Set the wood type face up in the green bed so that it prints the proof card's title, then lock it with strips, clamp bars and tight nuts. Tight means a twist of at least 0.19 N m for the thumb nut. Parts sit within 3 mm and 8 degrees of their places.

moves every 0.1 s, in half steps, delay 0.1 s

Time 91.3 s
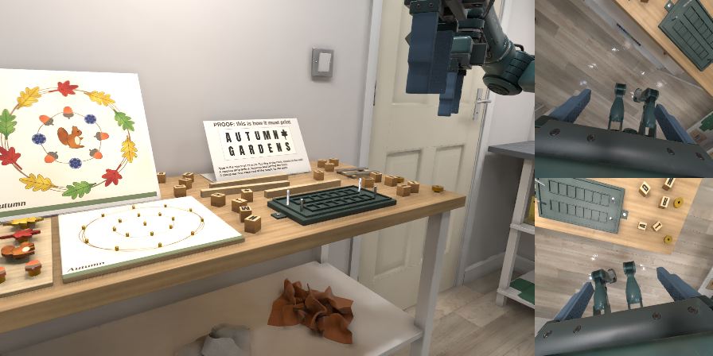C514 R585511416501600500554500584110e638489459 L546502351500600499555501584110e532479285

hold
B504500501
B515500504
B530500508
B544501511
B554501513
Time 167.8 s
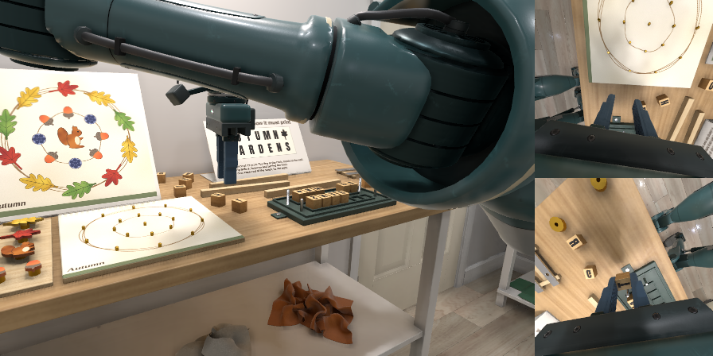C514 R561545440501600500527499404023e634498456 L483540393499600500462500593032e455485324

R398504456501466502500
R412510463501470502500
R441516475501480502500
R469518488501490502500
R488512495
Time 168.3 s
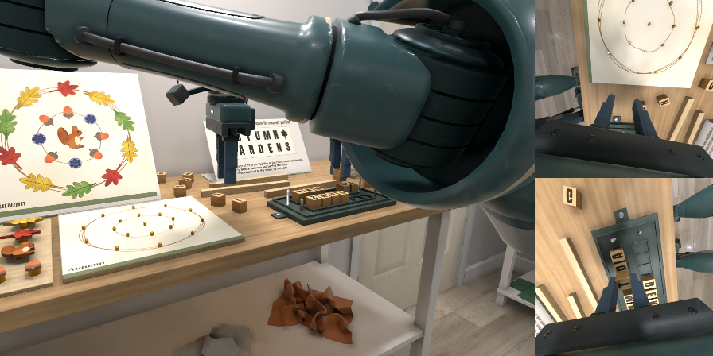C514 R537547430501600500552500415023e609497454 L483540393499600500462500593032e455485324

hold
R500500500500500500500
hold
R501502502498500501500
R501514502492500500500
R501524502486500502500
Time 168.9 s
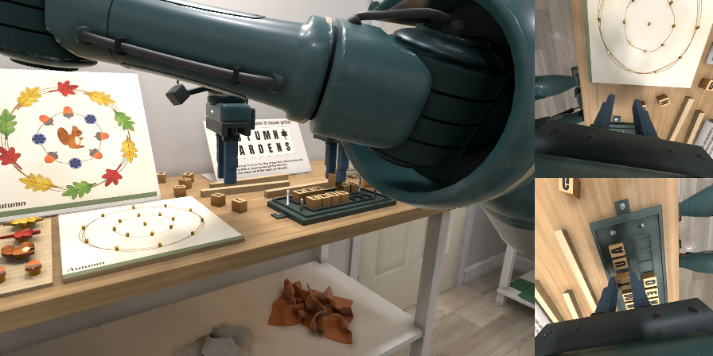C514 R536548429500600500554500416023e608498453 L483540393499600500462500593032e455485324

R500528500490502501500
R498522499
R498514501500500500500
R501506504
R502504508
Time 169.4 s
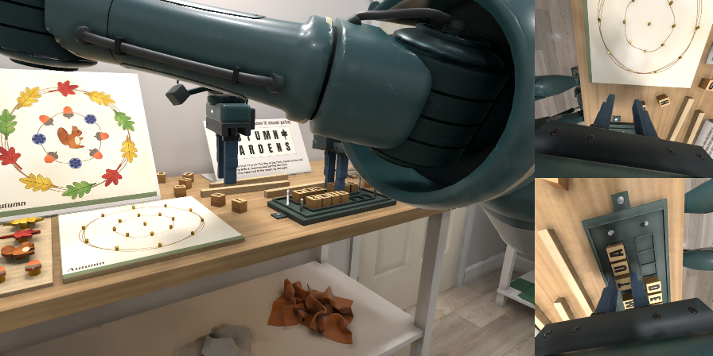C514 R536554430499600493553495416023e609502454 L483540393499600500462500593032e455485324

R503506510
R502508506510500497500
R501512502517500495500
R498508501514500498500
hold
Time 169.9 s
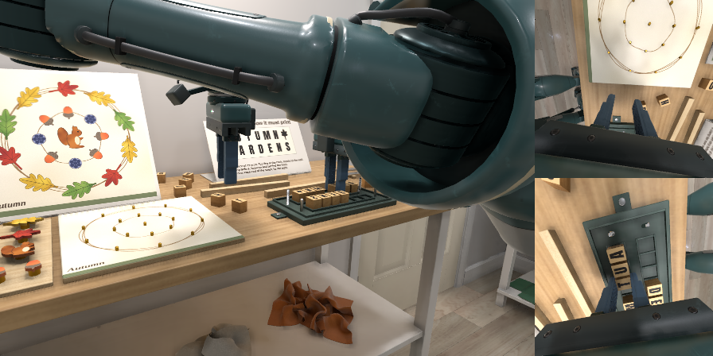C514 R536555430501600498554498416023e608501454 L483540393499600500462500593032e455485324

hold
R500500500
hold
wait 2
R500500500500500500514 L492480517504494499500
R501498502500500500509 L482466538508484498500
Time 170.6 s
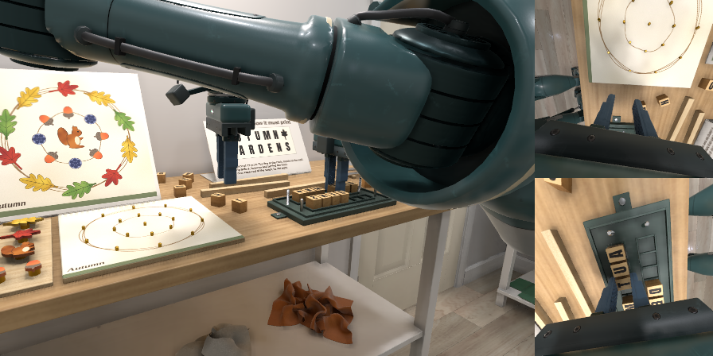C514 R536555430500600500554500416023e607501453 L483540393499600500462500593032e455485324

R503480503 L465472574515470496500
R510460507500502500500 L449490606521458492500
R542454523500508500500 L441498621524450489500
R579462542499514498500 L440502623525448487500e510502557
R601472556500518500500 L440500625525450487500
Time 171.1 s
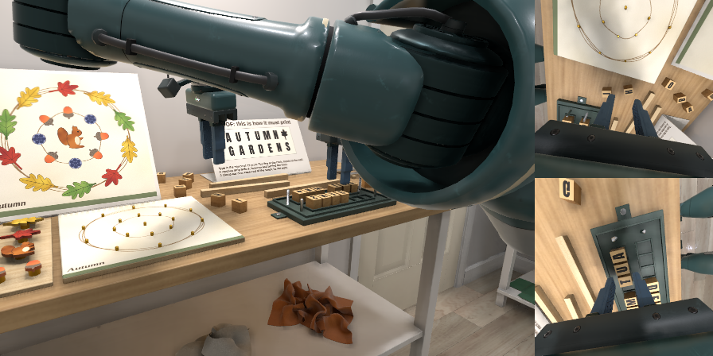C514 R540548432500600501552500414032e611498454 L473535415503599514437491577032e456485334

R609480560500518500500 L438500626525452485500
R611486560500518500500 L440502625526452480500
R611488560499518498500 L440504623525452478500
R611486560499518498500 L442510617523454479500
R611486562499518498500 L449524606519460480500
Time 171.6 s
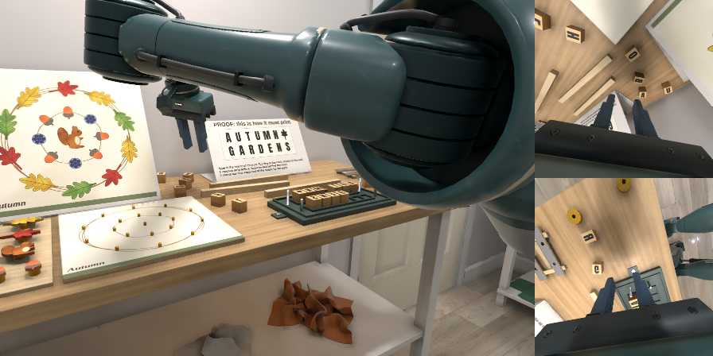C514 R568543447500600501537500407032e642497455 L458534448508593537409492540032e461489353

R611488560500518500500 L463554575515472485500
R603490556500518500500e590496460 L479576542510484491500
R579494542499514498500 L490572515505492496500e505536509
R552498529499510498500 L497554505
R527500515 L501528502
